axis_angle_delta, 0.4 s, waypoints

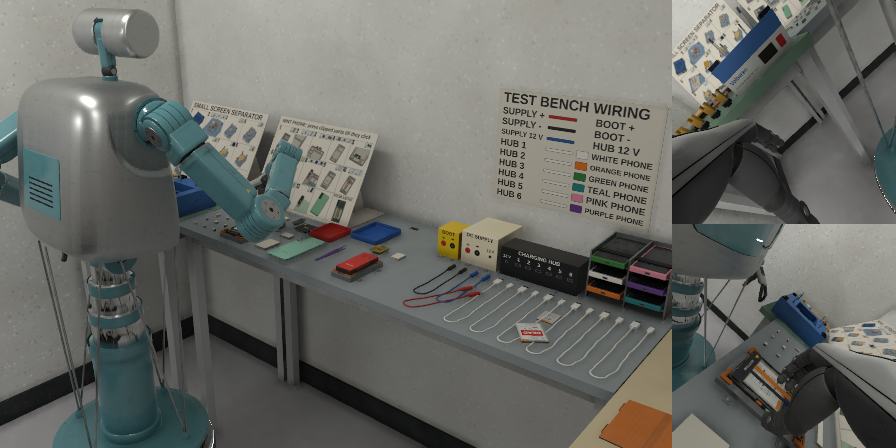R 396 -165 866, -1 2 -100, -1 100 2, 43, tips 15 17 125, 21 75 125, 4 75 125. L 80 305 720, 0 0 -100, -100 -1 0, 96, tips 15 12 123, 21 -106 124, 4 -106 125. Base. Camera -846 -1575 1543, 70 62 -36, 66 -75 -1

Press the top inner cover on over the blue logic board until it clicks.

right position: 11.6 -7.0 -0.9; rotation: -0.47 -0.88 -0.04 1.9; gripper: 4.0; thumb: 0.0 0.2 0.0; index: -0.1 0.0 0.0; middle: 0.0 -0.1 0.0
left position: 0.0 0.0 0.0
base: 0.0 0.0 0.0
